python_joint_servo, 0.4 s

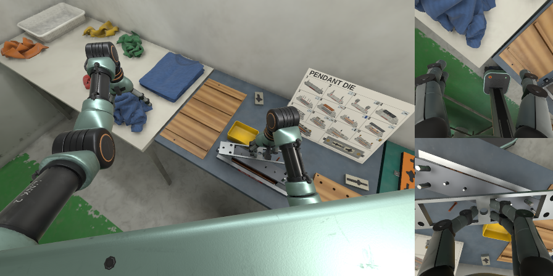R joints -1 8 112 10 -110 -68, 404 -263 139, 1 3 -100, 32 95 3, 17, tips 0 -17 145, 12 16 146, -12 16 146. L joints 51 0 48 0 -99 90, 658 237 218, 0 0 -100, 0 -100 0, 126, tips 0 75 145, 12 -74 147, -12 -74 147. Torso joints 863. Base. Camera 122 -10 807, 50 -7 -87, -14 -99 0
right.servo_j([-0.022, 0.136, 1.950, 0.172, -1.914, -1.182])
right.gripper.move(0.017)
right.move_thumb(0.000, -0.017, 0.145)
right.move_index(0.012, 0.016, 0.146)
right.move_middle(-0.012, 0.016, 0.146)
left.servo_j([0.890, 0.000, 0.843, -0.001, -1.732, 1.571])
left.gripper.move(0.126)
left.move_thumb(0.000, 0.075, 0.145)
left.move_index(0.012, -0.074, 0.147)
left.move_middle(-0.012, -0.074, 0.147)
torso.move(0.863)
base.move(0.000, 0.000, 0.000)

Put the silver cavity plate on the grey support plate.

right.servo_j([-0.079, 0.138, 1.980, 0.168, -1.879, -0.838])
right.gripper.move(0.002)
right.move_thumb(0.000, 0.010, 0.130)
right.move_index(0.012, -0.007, 0.136)
right.move_middle(-0.012, -0.007, 0.136)
left.servo_j([0.889, 0.000, 0.844, 0.000, -1.732, 1.571])
